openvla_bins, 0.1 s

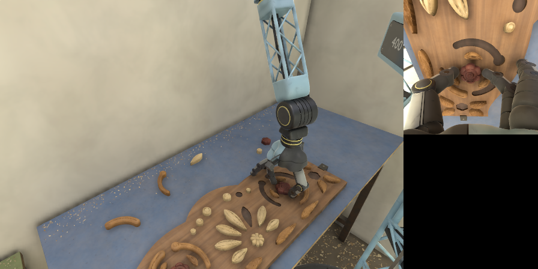R 273 172 816, 5 84 55, -57 -42 70, 52, tips 0 -39 176, 30 105 171, 0 36 178, -30 105 171. Base. Camera 661, -4 -82 -56

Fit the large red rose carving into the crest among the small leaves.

128 128 128 128 128 128 92 128 128 128 128 128 128 128 128 128 128 128 128 128 128 128
